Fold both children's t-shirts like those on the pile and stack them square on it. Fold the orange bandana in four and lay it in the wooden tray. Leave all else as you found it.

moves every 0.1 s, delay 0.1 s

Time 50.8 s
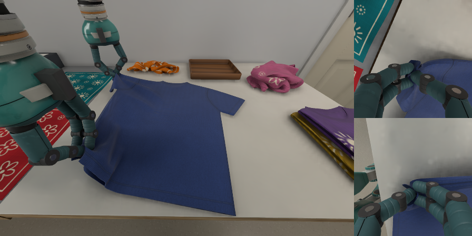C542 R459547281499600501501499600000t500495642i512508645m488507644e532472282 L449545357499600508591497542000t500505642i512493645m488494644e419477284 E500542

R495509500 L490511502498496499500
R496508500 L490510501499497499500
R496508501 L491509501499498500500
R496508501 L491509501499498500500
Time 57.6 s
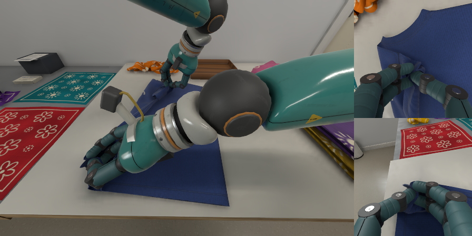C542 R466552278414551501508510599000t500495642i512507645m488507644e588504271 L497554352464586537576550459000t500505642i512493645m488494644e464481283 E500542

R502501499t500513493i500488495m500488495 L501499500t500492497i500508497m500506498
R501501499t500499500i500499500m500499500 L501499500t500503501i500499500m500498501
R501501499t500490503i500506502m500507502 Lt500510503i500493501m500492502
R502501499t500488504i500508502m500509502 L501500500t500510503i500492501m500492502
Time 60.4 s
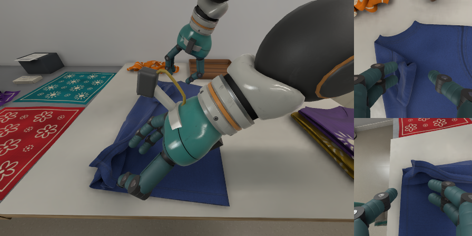C542 R484547277428569501510509599046t500467646i512531647m488531647e599490272 L506543348472591530587537468046t500532646i512469647m488469647e466476283 E500542

R513482501500499487500 L500481496499493492500
R512482500500499487500 L499482496498493493500
R507489500500500492500 L500489497499496496500
hold
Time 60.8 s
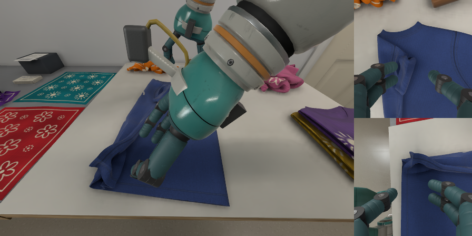C542 R490540277442582501511506599047t500467646i512531647m488531647e597477277 L506535347479594526593527476046t500532646i512469647m488469647e460471286 E500542

hold
hold
hold
R500500500
R502499501499502499500 L497499498499500499500e493503501
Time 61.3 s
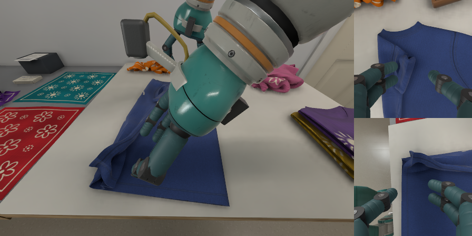C542 R490540277443582501511506599047t500467646i512531647m488531647e597476277 L506535347479594526593527476046t500532646i512469647m488469647e459471286 E500542

R506497504497505498500 L492497495499499497500e482503503
R508495505496507497500t500501500m500499500 L488497493499499496500
R509495506496508497500 L487497492498499496500
R510496506496509497500i500499500 L487498490498498496500
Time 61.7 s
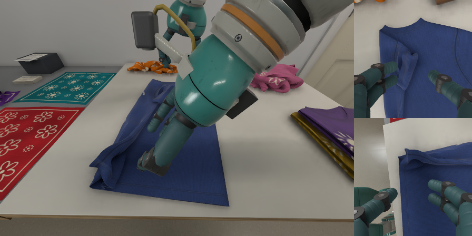C542 R493539278445584502520510598046t500468646i512531647m488531647e598474277 L503534344483595525595523477046t500532646i512469647m488469647e452471287 E500542

R511495506496509496500 L486497490498498496500
R511495507496509496500t500501500m500499500 L486497490498499496500t500499500i500501500m500501500
R510495508495510496500 L485497490498499495500
R511495509495511496500t500502500i500499500m500499500 L485497488497498495500t500497499i500502499m500503499
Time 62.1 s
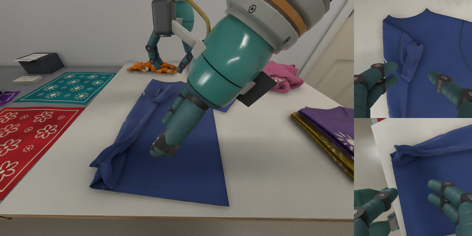C542 R498537281450587504534515593045t500469646i512530647m488530647e600472276 L496532340489597522596516478045t500532646i512469647m488469647e440471288 E500542

R513495510495511496500m500499500 L484497487497498495500t500499500i500501500m500501500
R514496510495511495500i500499500m500499500 L484498487498498495500t500499500i500501500m500501500
R513496511494512495500i500499500m500499500 L483498486498498494500
R514496513494513495500t500501500i500498500m500498500 L482498485497498494500t500498500i500501500m500502500
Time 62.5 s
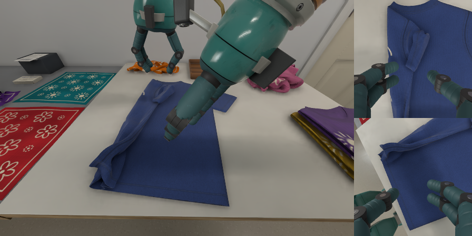C542 R504535286457590505550520584042t500470646i512529647m488529647e602468275 L489531334496598519598508481043t500530646i512471647m488471647e428472287 E500542

R515497514494514494500 L482499484497498494500t500494499i500504499m500505499
R515497515493515494500t500503499e500489500 L483499483497498493500t500498500i500502500m500502500
R516497516493515494500t500501500i500499500m500499500 L482500482497498493500
R516498517493515494500t500503499i500498499m500498499 L482500481497497493500
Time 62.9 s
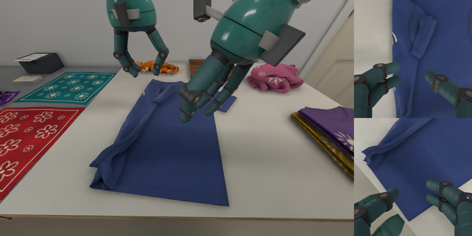C542 R511533292465594504569523568039t500472645i512528647m488528647e602465275 L481530327506599515599497484036t500527645i512473646m488474646e414473283 E500542

R516499518493515494500t500501500i500499500m500499500 L483500480496497492500
R516499519494516494500t500502500i500498500m500498500 L483500480496498492500t500499500i500501500m500501500
R517500519495517495500t500505499i500496499m500496499 L484500480497498493500
R517501519496518495500t500502500i500499500m500499500 L485501479497498493500t500498500m500502500
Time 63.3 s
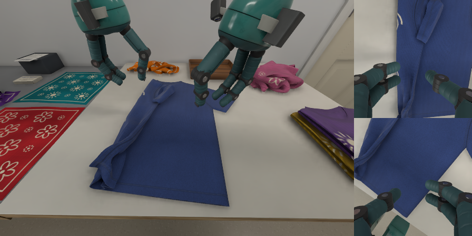C542 R518533300474597501585522547036t500474645i512526647m488526646e602462275 L474530318516598511598485488037t500527645i512473646m488474647e400475276 E500542

R516502520497518495500t500499500 L486502479497499492500t500499500i500501500m500501500
R515502521498518496500t500498501i500500501m500500501 L485504479497499492500i500501500
R515503522498518496500 L486505479497499492500t500501500
R515503523498517496500 L487506479497499492500t500499500i500502500m500501500
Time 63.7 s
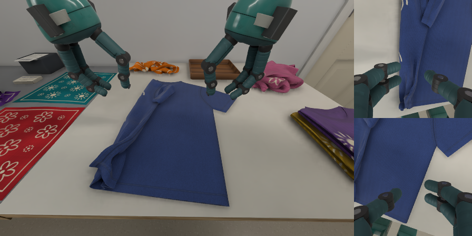C542 R526534309481598503596518520034t500474645i512525647m488525647e602461275 L467532309527596507596473491035t500526645i512474646m488475647e388476268 E500542

R514504522498516496500 L488507479498499492500t500499500
R513505522499515496500t500501500i500499500m500499500 L489508479498499493500t500498500i500501500m500502500
R513505522499515496500 L489508480498500493500t500499500i500501500m500501500
R512506522498515496500t500502500m500499500 L490508481497500493500
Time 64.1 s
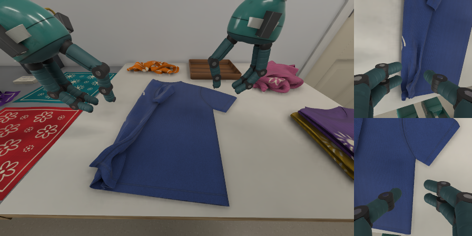C542 R533536320488599504599512493033t500474646i512524647m488524647e600462276 L462535299540592504592461493032t500525645i512475646m488476647e376478255 E500542

R511506521498514496500t500501500 L491508482498499494500t500501500
R511506520499513497500 L492509483498499494500t500500501
R510505519499512497500 L492509484498500495500t500500501
R509506518499511497500t500501500i500499500m500499500e490500505 L493508484498500495500t500499500
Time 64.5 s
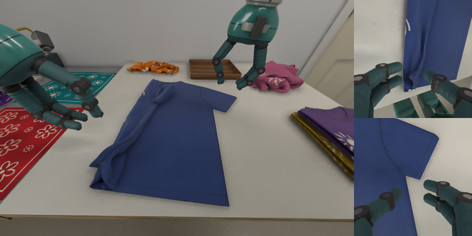C542 R538538328493600503596507474031t500475646i512524647m488524647e597463278 L458538292547588502588453496032t500525646i512476646m488476647e371478248 E500542

R508506517499510498500 L494508485498499495500
R508506517499510498500 L495508486499499495500i500501500m500501500
R508505517499510497500 L495507486499500496500
R508505516499509497500i500499500 L495507486498500496500
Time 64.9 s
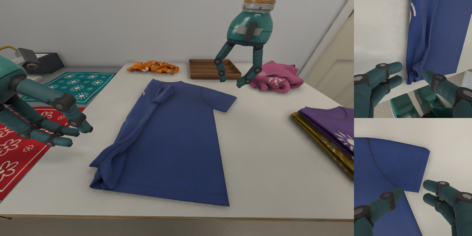C542 R542541336497600501591503459030t500476646i512523647m488523647e592464280 L456541285553585501585447497031t500524646i512476646m488477647e367478240 E500542

R507505515499509498500 L496508487499499496500
R505505511499507499500 L497506491499499497500
R503502506500503499500 L498502496
hold
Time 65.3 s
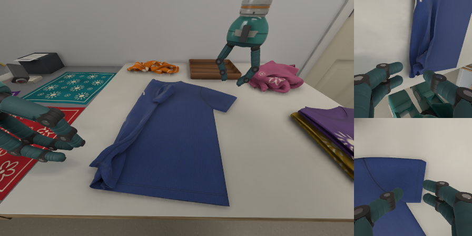C542 R544542341500600500586500449029t500476646i512522647m488523647e587466283 L455544280557582499582443499030t500524646i512477646m488477647e365477235 E500542

R500500500
hold
L502502499
L505503498
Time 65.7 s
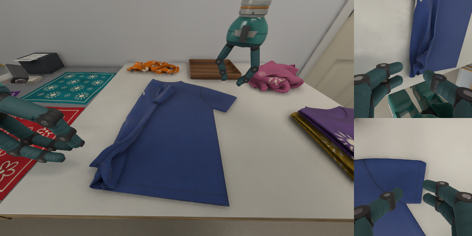C542 R544542341500600500586500449029t500476646i512522647m488523647e587466283 L455544280557582499582443499030t500524646i512477646m488477647e365477235 E500542

L508505497
L510506497
L511508497
L511510498
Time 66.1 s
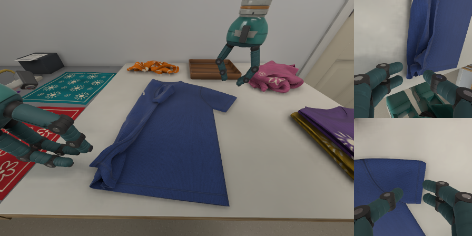C542 R544543341500600500586500449029t500476646i512522647m488523647e587466283 L459547279557582499582443499030t500524646i512477646m488477647e366481237 E500542

L510511499
L509511499500501500500
L507510499
L505508500
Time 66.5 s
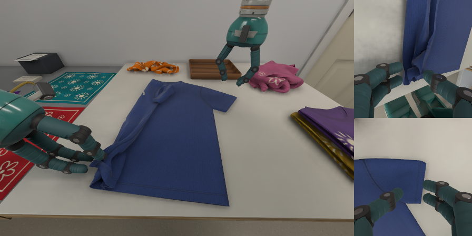C542 R544543341500600500586500449029t500476646i512522647m488523647e587466282 L463551279557582499582443498030t500524646i512477646m488477647e368485239 E500542

L504506500
hold
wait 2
Lt500498500i500501500m500501500
Lt500490497i500507498m500507498
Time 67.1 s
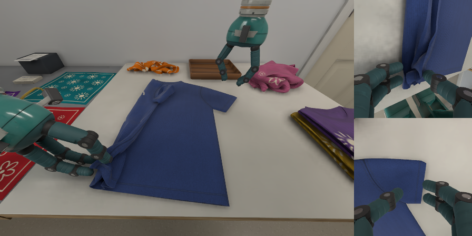C542 R544542341500600500586500449029t500476646i512522647m488523647e587466283 L464553279557582499582443499030t500524646i512477646m488477647e369487240 E500542

Lt500497499i500501500m500502500
Lt500490497i500508498m500508498
Lt500483493i500514496m500514496
Lt500476488i500520492m500520492
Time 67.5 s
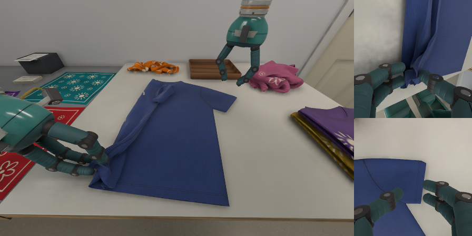C542 R544542341500600500586500449029t500476646i512522647m488523647e587466283 L464553279557582499582443499016t500516643i512482645m488483645e369487240 E500542

Lt500480490i500517493m500517493
Lt500488495i500512496m500511496
Lt500488495i500513496m500511496
Lt500487494i500514495m500512496
Lt500486493i500515494m500513495
Lt500485492i500516493m500513494
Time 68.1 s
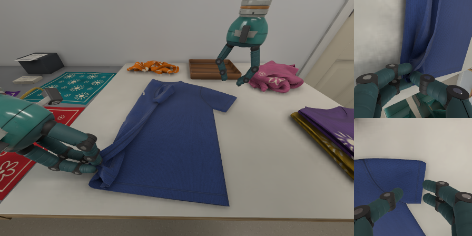C542 R544543341500600500586500449029t500476646i512522647m488523647e587466282 L464553279557582499582443499000t500504640i512491644m488494643e369487240 E500542

Lm500514494
Lt500484491
Li500517492
Lm500514493
Lt500483490
Li500518492
hold
L499498499500500501500
L497494498501501504500
L496491497502502507500
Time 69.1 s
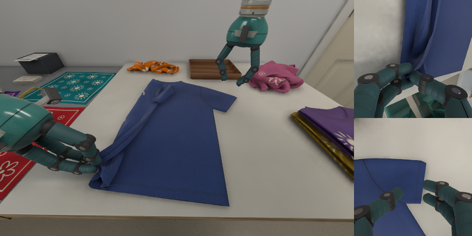C542 R544543341500600500586500449029t500476646i512522647m488523647e587466282 L463552278556583499583444498000t500503641i512491645m488495644e369487240 E500542

L495489496501502509500m500514493
L495489495501503511500
L497490494501503512500
L499490495501503513500
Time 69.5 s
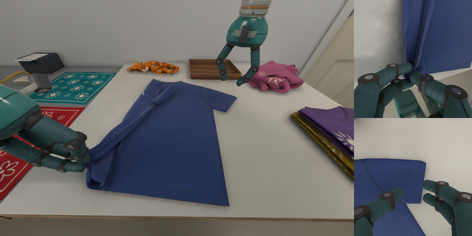C542 R544542341500600500586500449029t500476646i512522647m488523647e587466283 L461548276541591499591459493000t500503641i512491645m488496644e370482244 E500542

L499491496501503513500
L499493496501503513500
L500494496500503512500
L500496498500503510500t500483490
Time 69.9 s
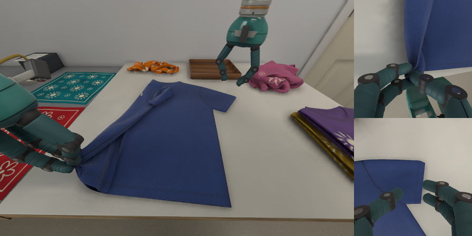C542 R544543341500600500586500449029t500476646i512522647m488523647e587466282 L460545275525597500596476489000t500503641i512491645m488497643e374482250 E500542

L501498498500502508500
L501499498500501506500i500519491
hold
Lt500483490
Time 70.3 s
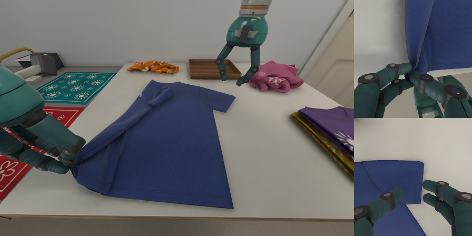C542 R544543341500600500586500449029t500476646i512522647m488523647e587466282 L460544274514599500598486487000t500503641i512491645m488497643e378482256 E500542

Lm500513493
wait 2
L502500499500500503500
L503500498500500507500
L505500497500500510500e519501520
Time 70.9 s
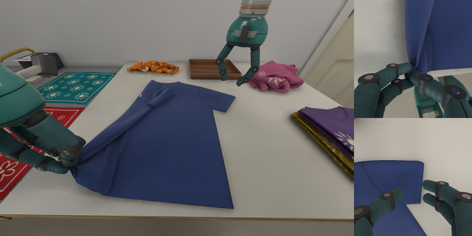C542 R544542341500600500586500449029t500476646i512522647m488523647e587466283 L460544274512599500598488487000t500503641i512491645m488497643e380483258 E500542

L506500497500500511500m500514493e522501522
L506500497500500511500e525503522
L507501496500500512500
L508502497500499514500
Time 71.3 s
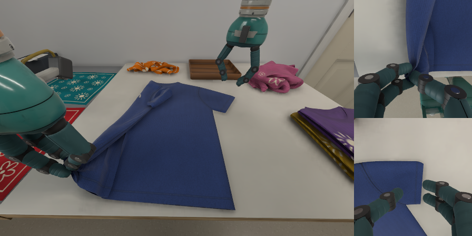C542 R544543341500600500586500449029t500476646i512522647m488523647e587466283 L462544272494600500599506487000t500503641i512491646m488497643e392485269 E500542

L509502498500499515500t500482490e538499526
L510503498500500516500i500520490e542491527
L511504498500500517500e546489525
L512506499500500517500t500482489i500521490m500514493e549490522
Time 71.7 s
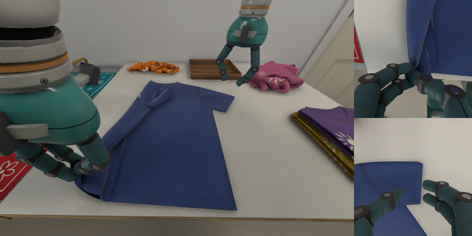C542 R544542341500600500586500449029t500476646i512522647m488523647e587466282 L466545271471596500595529488000t500502641i512490646m488497644e411482280 E500542

L512509499500500517500e549492518
L511510499501500516500e548493514
L511509500501500515500e546493509
L510509500500500514500e543493506
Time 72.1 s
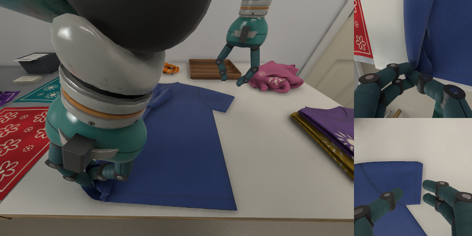C542 R544543341500600500586500449029t500476646i512522647m488523647e587466283 L470548270450587501586550488000t500502641i512490646m488498644e428480286 E500542

L508508500500500512500e539493503
L507508500500500511500e535494501
L506507500500500510500e533495499
L505508500500500509500e529498497
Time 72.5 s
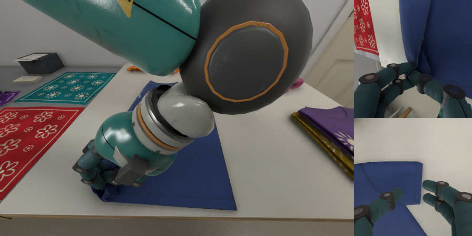C542 R544542341500600500586500449029t500476646i512522647m488523647e587466283 L473552270432574501573567488000t500502641i512490646m488498643e449476287 E500542

L504507500500500508500e523501496
L503504500e513501498
L501501500500500501500
hold
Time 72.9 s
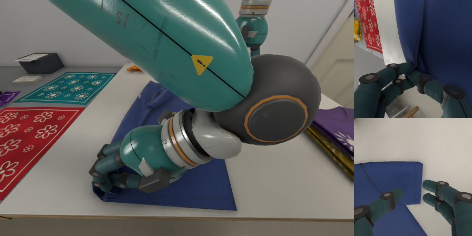C542 R544543341500600500586500449029t500476646i512522647m488523647e587466283 L475555270426567501566574488000t500502641i512490646m488498643e456477286 E500542

hold
L498500500
L495499500e499492501
L495499500e501489501
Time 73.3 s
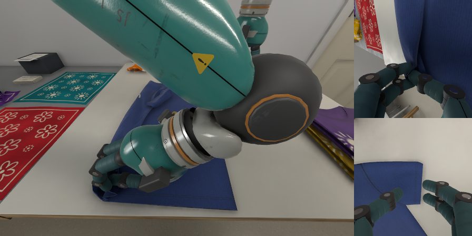C542 R544542341500600500586500449029t500476646i512522647m488523647e587466283 L474554270426567501566574488000t500502641i512490646m488498643e456475286 E500542

L497498500500500499500e502489501
Lt500488494i500516493m500508496e502490501
L500498501500500498500t500502500i500505497m500497500
L501498501500500498500t500513504i500496500m500488503
